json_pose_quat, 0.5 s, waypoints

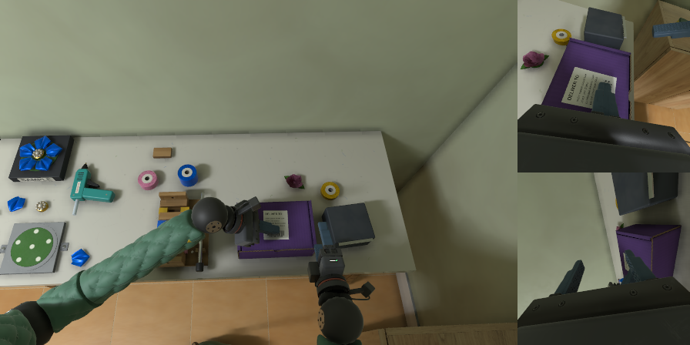R 531 -237 970, 90 23 -38, -37 -9 -93, 75. L 560 -120 877, 20 -77 -61, -97 -25 0, 0. Base. Camera 248 -122 1786, 46 8 -88, 21 -98 2
{"right": {"position": [0.531, -0.237, 0.970], "rotation": [0.442, -0.655, 0.509, -0.341], "gripper": 0.075}, "left": {"position": [0.560, -0.120, 0.877], "rotation": [0.270, 0.708, -0.550, 0.351], "gripper": 0.000}, "base": [0.000, 0.000, 0.000]}

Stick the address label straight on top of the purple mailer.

{"right": {"position": [0.531, -0.236, 0.970], "rotation": [0.442, -0.654, 0.509, -0.342]}, "left": {"position": [0.552, -0.122, 0.874], "rotation": [0.269, 0.710, -0.551, 0.347]}}
